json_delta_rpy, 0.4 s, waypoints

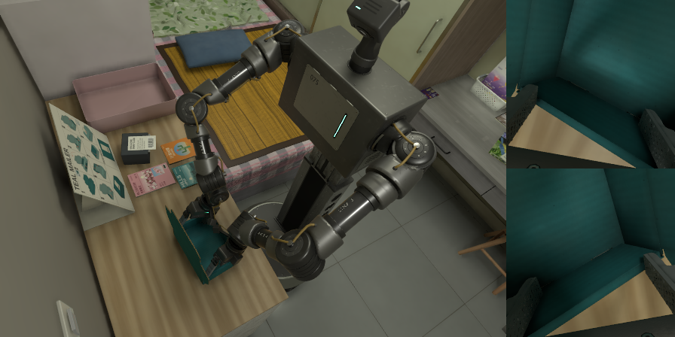R 505 -88 48, 44 -5 -90, 89 -11 44, 101. L 504 112 49, 44 5 -90, -89 -8 -44, 101. Base. Camera 750 399 1227, -41 -40 -82, -82 56 14

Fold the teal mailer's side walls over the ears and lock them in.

{"right": {"position": {"x": 3.8, "y": 7.3, "z": 34.3}, "rotation": {"roll": 0.1, "pitch": 4.2, "yaw": 0.2}, "grip": 0.91}, "left": {"position": {"x": 4.6, "y": -6.9, "z": 34.9}, "rotation": {"roll": -0.1, "pitch": 4.0, "yaw": 0.0}, "grip": 0.91}, "base": {"forward": 0.6, "left": 0.0, "turn_left": 0.0}}
